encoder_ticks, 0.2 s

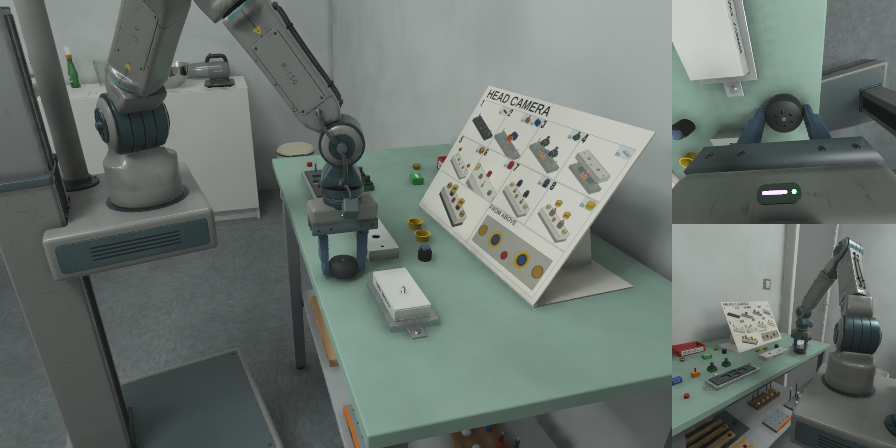R joints 75 38 29 115 -31 35 -103, 342 -357 20, 0 0 -100, -98 21 0, 53. Torso joints 484. Base. Camera 32 -1015 444, 37 82 -43, 91 -42 -2
2898,2481,2375,3358,1691,2443,879,53,484,0,0,2048

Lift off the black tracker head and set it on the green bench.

2896,2485,2372,3358,1687,2439,880,43,485,0,0,2048
